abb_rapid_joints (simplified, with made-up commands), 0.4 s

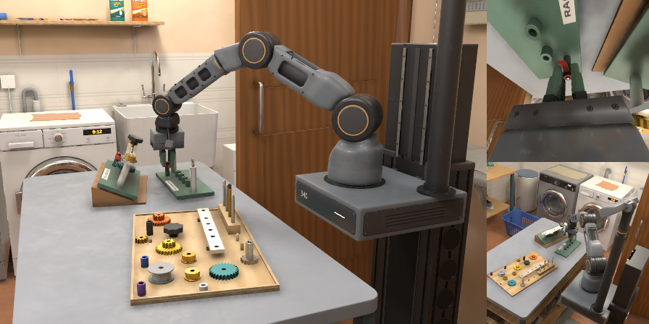R joints 46 52 72 -9 49 -131, 453 -443 64, 0 -18 -98, 100 0 0, 14. Torso joints 537. Base. Camera 804 1060 439, -36 -90 -24, -93 38 0
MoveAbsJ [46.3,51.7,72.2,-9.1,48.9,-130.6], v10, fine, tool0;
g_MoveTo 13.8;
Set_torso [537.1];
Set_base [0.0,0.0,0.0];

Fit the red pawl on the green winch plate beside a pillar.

MoveAbsJ [46.3,51.8,72.2,-9.1,48.9,-130.6], v10, fine, tool0;
g_MoveTo 28.8;
